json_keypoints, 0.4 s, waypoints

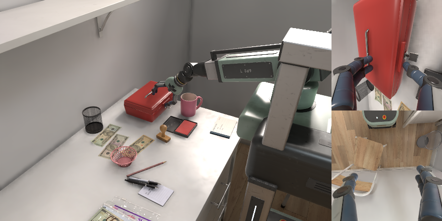R 630 60 320, 0 0 -100, 0 100 0, 126, tips 0 -75 146, 12 74 147, -12 74 147. L 159 745 85, 0 64 -77, 0 -77 -64, 67, tips 0 45 146, 12 -39 147, -12 -39 147. Camera -872 141 815, 72 40 -56, 49 -87 0
{"right": {"points": [630.3, 60.4, 440.3, 630.3, -12.8, 320.4, 630.3, 133.3, 320.2], "thumb": [0.0, -74.9, 145.6], "index": [11.5, 73.6, 146.7], "middle": [-11.5, 73.6, 146.7]}, "left": {"points": [158.3, 668.0, 177.2, 158.4, 711.9, 57.4, 158.7, 778.4, 113.2], "thumb": [0.0, 45.2, 145.6], "index": [11.5, -38.8, 146.7], "middle": [-11.5, -38.7, 146.8]}}

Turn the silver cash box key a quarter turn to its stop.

{"right": {"points": [630.3, 60.5, 440.2, 630.3, -12.7, 320.2, 630.3, 133.4, 320.1]}, "left": {"points": [157.5, 667.1, 171.4, 157.6, 712.2, 52.8, 157.7, 775.6, 105.6], "thumb": [0.0, 40.3, 145.6], "index": [11.5, -39.2, 146.7], "middle": [-11.5, -39.2, 146.8]}}
